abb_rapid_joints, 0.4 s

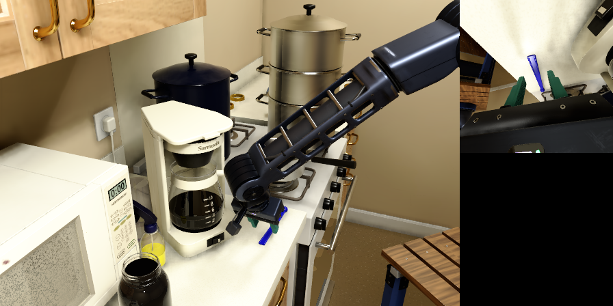R joints -87 40 -14 92 -17 67 132, 386 598 46, 33 -38 -87, 75 66 0, 45. Camera -391 991 672, 84 -32 -44, -37 -93 -1
MoveAbsJ [-87.2,39.8,-14.4,91.9,-16.9,67.4,132.5], vmax, fine, tool0;
g_MoveTo 44.6;

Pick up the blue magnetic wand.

MoveAbsJ [-87.2,40.5,-14.3,92.1,-16.8,66.5,132.8], vmax, fine, tool0;
